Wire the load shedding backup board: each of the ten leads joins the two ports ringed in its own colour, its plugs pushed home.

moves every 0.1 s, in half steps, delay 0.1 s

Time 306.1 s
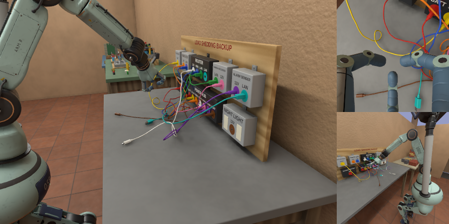C521 R480570523520574564547550428027t500479633i519511632m481510632e409473440

R494514478482446491500
R496514479482448494500
R496514479481448496500
R494514481481448496500
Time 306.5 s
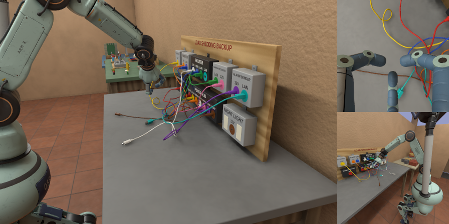C521 R477574517497582557578537450027t500479633i519511632m481510632e416477442

R495516484482448497500
R495518484482446497500
R496518485482448497500
R496518485482446497500
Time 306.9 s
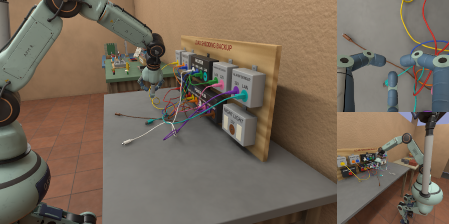C521 R476577513482589543592530477027t500479633i519511632m481510632e420481445

R498518486482448497500
R500518487481448498500
R501518488481448498500
R502518491481446498500
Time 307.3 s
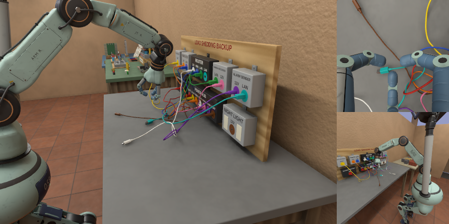C521 R475581509471593521595527511027t500479633i519511632m481510632e426489451

R503518490484446498500
R504518491484448498500
R504518491481448498500
R505518494482448501500
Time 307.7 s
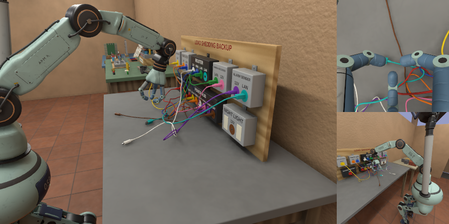C521 R475585506469595496584530545027t500479633i519511632m481510632e429497459

R508516493480446503500
R508516493480448503500
R505518494482452504500
R505518494482456504500
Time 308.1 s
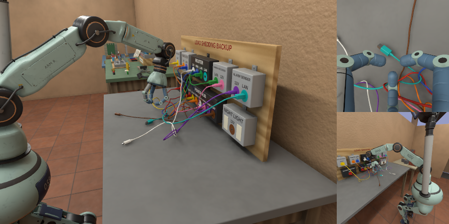C521 R477588504474592471560539570027t500479633i519511632m481510632e430505467

R503520492482462507500
R500524490484470508500
R498530486487482508500
R496530482490492507500
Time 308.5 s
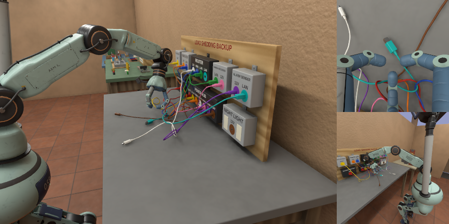C521 R478594501480585451534552578027t500479633i519511632m481510632e431514473

R497522488
hold
hold
hold
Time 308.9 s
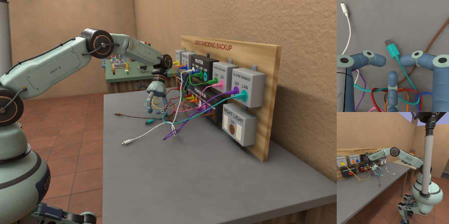C521 R477597499479583448531556577027t500479633i519511632m481510632e431515474

R499510492500512500500
R499522484500522500500
R499530482500516500500
R495532484500506500500
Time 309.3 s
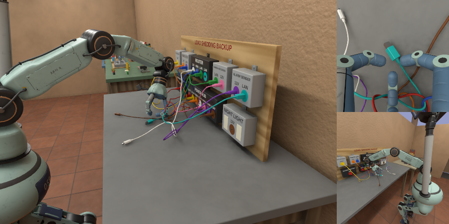C521 R477600496474583450538556574027t500479633i519511632m481510632e433516473

R493526490
R495516494
R500508497
hold
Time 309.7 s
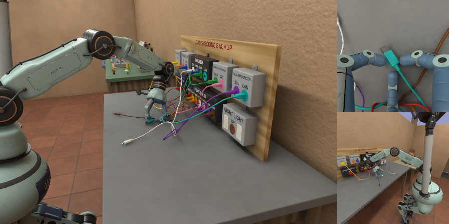C521 R476605494474583451539556573027t500479633i519511632m481510632e434516472

hold
hold
Ri499499500m501500500
R500502500t500504500i496497500m504498500
R500504500
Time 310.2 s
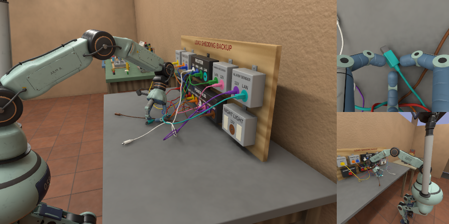C521 R476605494474583451539556573026t500479633i518510632m482510632e434516472

R500504500t500502500i496498500m504498500
R500504500t500498500i496498500m504498500
Ri500501500m504498500
Ri501501500m504498500
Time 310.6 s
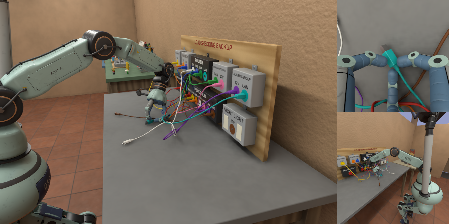C521 R476606494474583451539556573018t500480633i514508633m487508633e434517472

Rm504497500
Rm504497500
Rm504497500
Rm505498500
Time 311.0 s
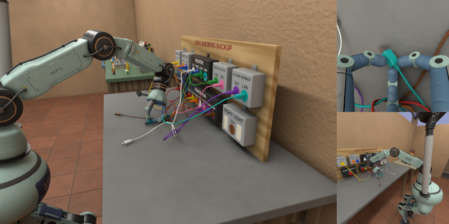C521 R476606494474583451539556573016t500479633i515509633m491505633e434517472

Rm505498500
R498498499m505497500
R498492499m505497499
R500484500m505497499
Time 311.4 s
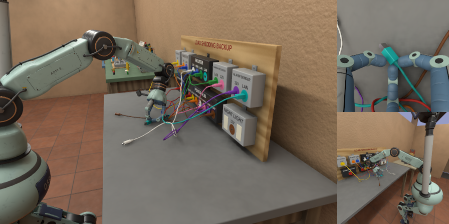C521 R476606494474583451539556573013t500479633i515509633m495503634e434516472

R500472500t500504499i497498498m503499497
R500466500t500506498i494496497m504498496
R500476500
Rt500505501i497498501m501500502
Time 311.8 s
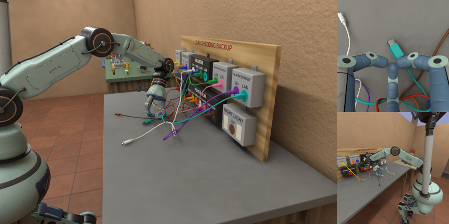C521 R476600494474583451539556573004t500484631i512507631m500500630e433514471

Ri497499502m497502503
Rt500504501i497498501m497502502
Rt500497500i503502500m486508500
R499502502500504500500t500491500i509505499m483510500
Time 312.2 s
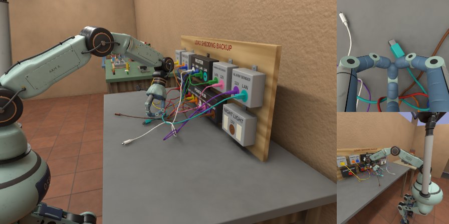C521 R476599494474583451539556573002t500487633i510506633m497502633e433513471

R496502502500508500500t500491500
R494502501500510500500
R494502501502512501500
R494502501502512501500
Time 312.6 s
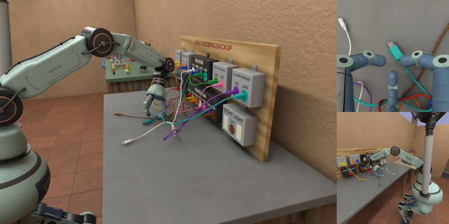C521 R475600495471583452544556571027t500478633i519511632m482511633e433514471

R497504500500510500500
R496514499
R497524498
R498526496
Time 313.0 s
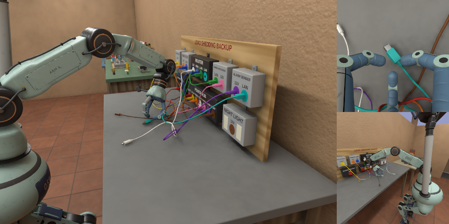C521 R474602495468583454547556568028t500478633i519511632m481511633e434514470

R498522496
R497512498
R498504499
hold
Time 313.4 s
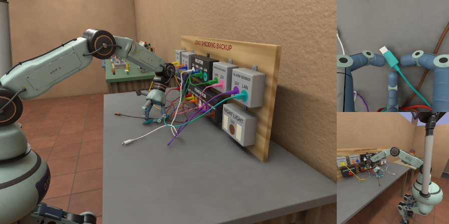C521 R473606494468583454547556568028t500478632i519511632m481511633e434515470

hold
hold
hold
hold
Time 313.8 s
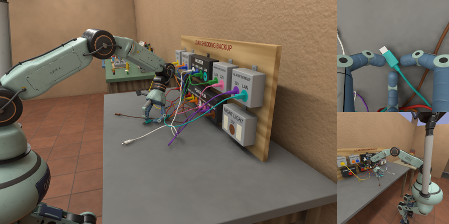C521 R473606494468583454547556568028t500478632i519511632m481511633e434515470

R499498502
R496494505
R495496506
R494500508
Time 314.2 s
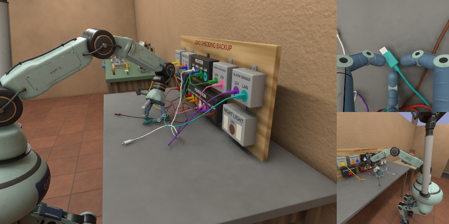C521 R473605495468583454547556568028t500478633i519511632m481511633e434515471

R496504505
R499506502
hold
hold
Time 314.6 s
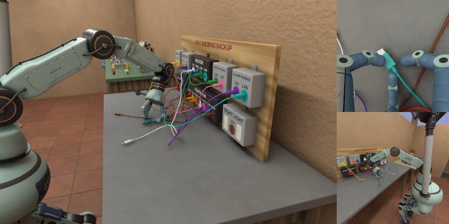C521 R472606495468583454547556568028t500478633i519511632m481511633e434516471

Rt500501500i496498500m503498500
R501502498t500503499i497498499m503498498
R504504495t500505498i496497497m505497497
R508504493i497498498
R508504493
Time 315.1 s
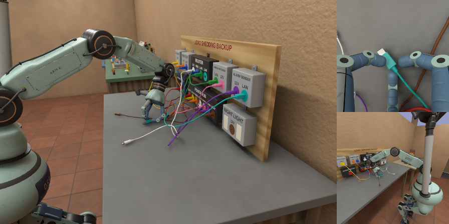C521 R473606495468583454547556568021t500480632i516509631m484509631e434516471

R508502493t500502500
R505500494t500502500i499500500m502499500
R505500494t500498501i502502502m498502502
Rt500498502i502501503m498501503
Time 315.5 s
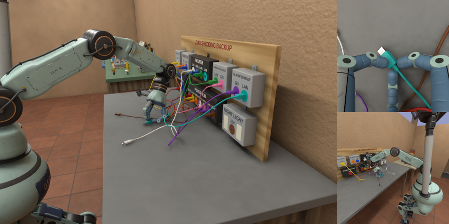C521 R474606493468583454547556568016t500483631i514508630m487508630e435516470

Ri501501502
Rt500500501
hold
Rt500506500i496497500m504497500
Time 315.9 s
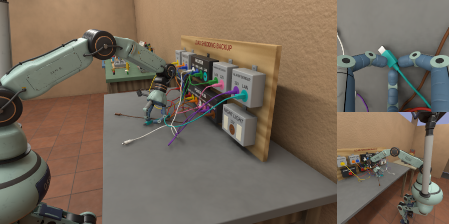C521 R474606493468583454547556568021t500481633i516509633m484509633e435516470

R498500499m505497500
R498502496t500505500i496497500
Rt500505500i495497500m505497500
Rt500500499i498499498m502499498
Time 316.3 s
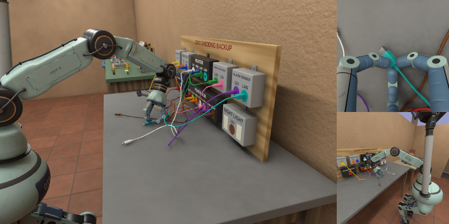C521 R474606493468583454547556568012t500487633i513507633m488507633e435516470

Rt500503498i494497496m506497496
Rt500504497i493496495m507496495
R498502499
Rt500503499
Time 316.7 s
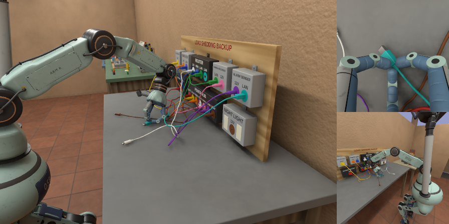C521 R474606493468583454547556568009t500489631i512506633m489506633e435516470

hold
hold
R500494500
R500486500
R498472499i496499498
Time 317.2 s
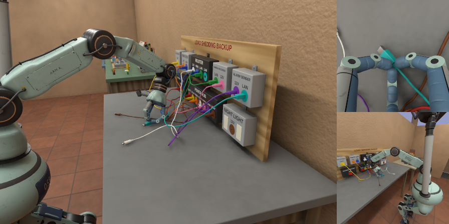C521 R474606493468583454547556568006t500490631i510505632m490504633e435515470

R498466499i496499498
R500476500t500501500i496499498
hold
hold
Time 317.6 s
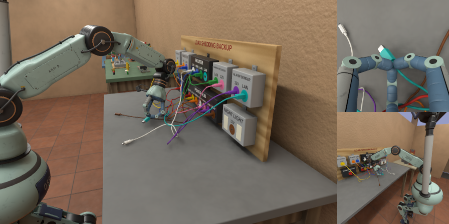C521 R474600492468583454547556568003t500491631i509504631m491503632e434512469

Rm505499498
R500496500t500502499i495498497m506498497
R500478500501498498500t500504498i492496495m509497494
R501458498504492495500t500505497i490495493m510496493
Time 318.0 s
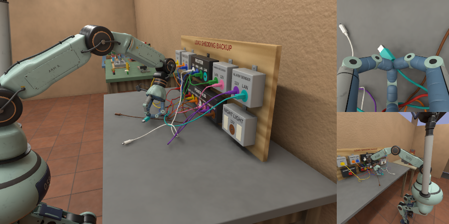C521 R474600493468583454547556568003t500492631i509504632m491503632e434512469

R504454495504478495500
R505458494500466497500
R508464493498456499500m511496493
R510472493496452499500
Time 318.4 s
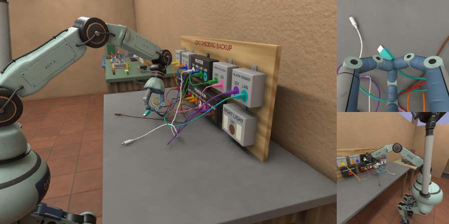C521 R475591492478585452538553576001t500493630i509504632m491503632e429504467

R513474492496448499500t500504498
R513476492494448501500
R513474492493448500500
R513476492494450501500
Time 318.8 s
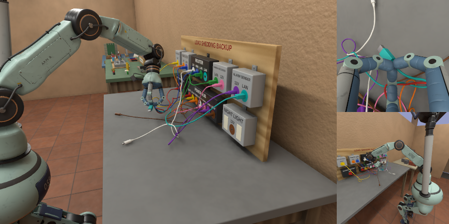C521 R478585490498583444507556583001t500493630i509504632m491503633e424497467

R515474494496448499500
R514472491496450499500
R513472490494450501500
R513472492494448501500
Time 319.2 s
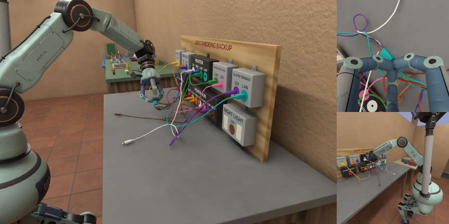C521 R482579488519581445475559577001t500493630i509504632m491503633e418490463

R513472492496448499500
R512470491496450499500
R512470491493450500500
R513470492493450500500
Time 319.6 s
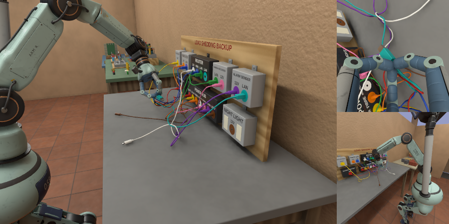C521 R486572486542579455445562556001t500493630i509504632m491503633e410479455

R515470494493448500500
R516472492491450498500
R516474492491450498500
R514474491493450500500
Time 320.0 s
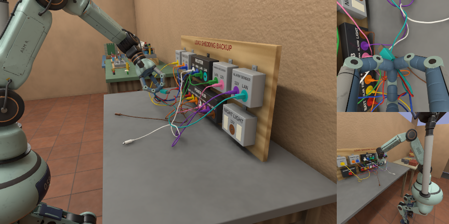C521 R490566485557576469429565527001t500493630i509504632m491503633e405472446

R513474490491448498500
R513478490491452498500
R506486495496472499500
hold
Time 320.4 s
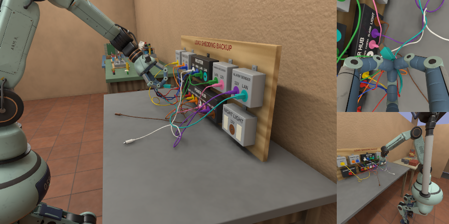C521 R493561484565574485425566499001t500493630i509504632m491503633e400468439

hold
R500502500500500500500
hold
R503496500
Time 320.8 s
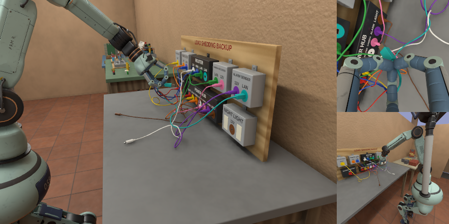C521 R493560484566574488425566495001t500493630i509504632m491503633e399468438

R507482500504496498500
R512472501505490496500
R514478498503480500500
R517488498500472500500
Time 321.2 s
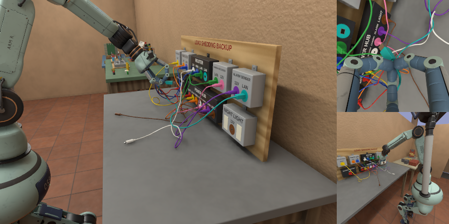C521 R495556484567574493426567493001t500493630i509504632m491503633e398466435

R520490497500464500500
R521490498500460500500
R518490496500462497500
R520492497499468494500
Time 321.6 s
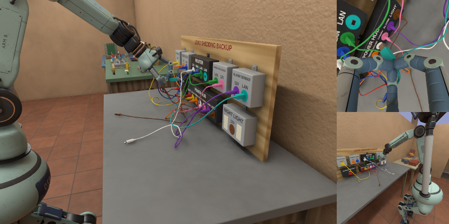C521 R499554484567574509429567476001t500493630i509504632m491503633e396465432

R530488503500478493500
R543484509502488491500
R548492513
R548504513
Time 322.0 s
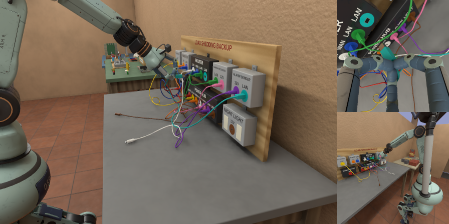C521 R505552485568570520438570464001t500493630i509504632m491503633e398465431

R546508512
R543508509
R538510509
R533510509
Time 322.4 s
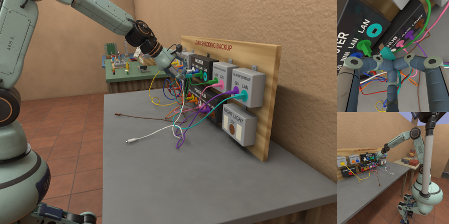C521 R515553488568570521439570464001t500493630i509504632m491503633e405469435

R528510509
R524508505
R513504502
R504502501
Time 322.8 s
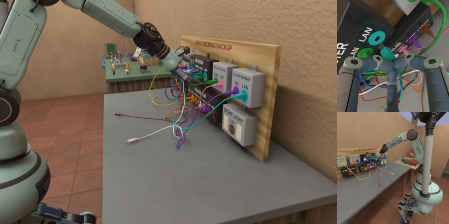C521 R522556489568570521439570464001t500493630i509504632m491503633e411473438

hold
hold
R509498504502498501500
R518498506
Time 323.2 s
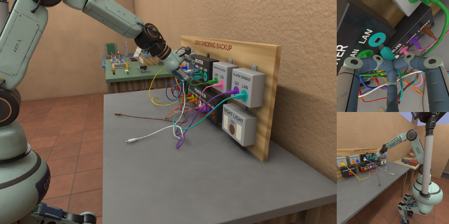C521 R522556489568570521439570464001t500493630i509504632m491503633e411473438

R516500505502498501500
R512500504
R509500502
R509500502
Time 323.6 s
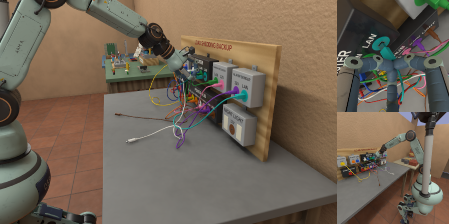C521 R526556491567570522439570464001t500493630i509504632m491503633e413475439

R509500502
R510500503
hold
hold
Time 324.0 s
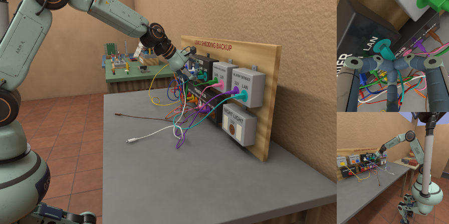C521 R527556491567570522439570464001t500494630i509505632m491504633e414475439

hold
R508500503
R514500505
R516500505
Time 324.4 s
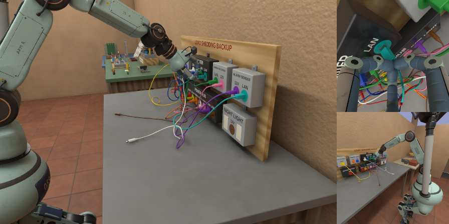C521 R528556491567571522438570464001t500494630i509505632m491504633e415476439

R519500504
R521500506
R521502508
hold
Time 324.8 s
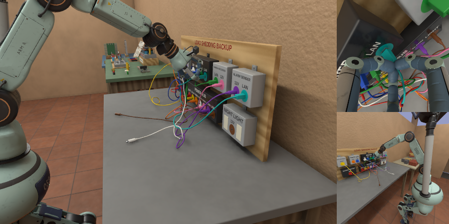C521 R530555491567571522438570464002t500495629i509507632m491506633e416477440

R512502504
R512502504
hold
hold
